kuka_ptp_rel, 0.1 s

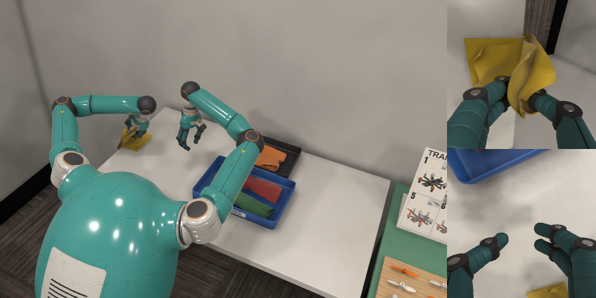R joints 129 36 -68 82 99 -102 -84, 517 23 114, -1 -1 -100, -93 36 0, 32, tips 0 -25 145, 12 24 147, -12 24 147. L joints 108 73 -66 113 -110 113 148, 535 307 54, 20 48 -85, -2 87 49, 0, tips 0 6 146, 12 -5 147, -12 -6 147. Torso joints 319. Base. Camera -632 -590 1163, 71 29 -64, 42 -91 5

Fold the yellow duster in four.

R: PTP_REL {A1 0.60, A2 0.05, A3 0.21, A4 -0.15, A5 0.23, A6 -0.41, A7 0.04}
R: GRIP(31.4)
L: PTP_REL {A1 1.26, A2 -0.74, A3 -1.08, A4 -0.20, A5 0.15, A6 0.91, A7 0.51}
L: GRIP(0.1)
SET_torso({t1 -4.2})
